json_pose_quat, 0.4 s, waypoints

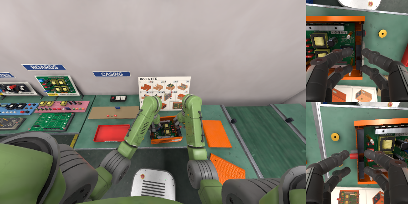R 451 -146 942, -1 -1 -100, -20 98 0, 26, tips 18 -21 147, 18 21 147, -18 21 147, -18 -21 147. L 412 51 948, -1 0 -100, -20 98 0, 16, tips 18 16 147, 18 -16 147, -18 -16 147, -18 16 147. Base. Head 7 52. Camera 117 13 1602, 61 7 -79, 12 -99 0
{"right": {"position": [0.451, -0.146, 0.942], "rotation": [0.003, 0.100, -0.995, 0.002], "gripper": 0.026, "thumb": [0.018, -0.021, 0.147], "index": [0.018, 0.021, 0.147], "middle": [-0.018, 0.021, 0.147], "ring": [-0.018, -0.021, 0.147]}, "left": {"position": [0.412, 0.051, 0.948], "rotation": [0.003, 0.099, -0.995, 0.001], "gripper": 0.016, "thumb": [0.018, 0.016, 0.147], "index": [0.018, -0.016, 0.147], "middle": [-0.018, -0.016, 0.147], "ring": [-0.018, 0.016, 0.147]}, "base": [0.000, 0.000, 0.000], "head": [0.119, 0.902]}

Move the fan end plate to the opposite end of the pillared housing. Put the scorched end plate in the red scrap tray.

{"right": {"position": [0.443, -0.149, 0.946], "rotation": [-0.001, 0.099, -0.995, 0.001], "index": [0.018, 0.022, 0.147]}, "left": {"position": [0.404, 0.047, 0.952], "rotation": [-0.001, 0.099, -0.995, 0.000]}, "base": [0.013, 0.009, 0.017]}
